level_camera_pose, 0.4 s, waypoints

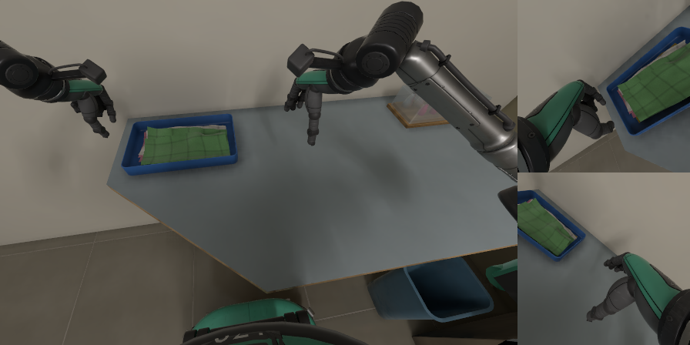R 95 292 364, -8 100 -2, -30 0 95, 96, tips 15 -12 123, 21 104 125, 4 106 125, -13 106 122, -28 104 102. L -353 331 390, -4 100 -2, 11 -1 -99, 23, tips 15 -20 124, 15 -73 126, 6 -43 74, -10 -40 66, -21 -39 60. Base. Head -9 46. Camera 472, 1 80 61, 100 -2 0
R524573341492600498470500595096t500500500i500500500m500500500r500500500l500500500 L412583348496600498511499401023t500500500i500500500m500500500r500500500l500500500 B500500500 E500500

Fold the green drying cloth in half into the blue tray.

Ri500502499l500499500 L414588356494600499512500401024t500501500i500499500l501500500 E499500
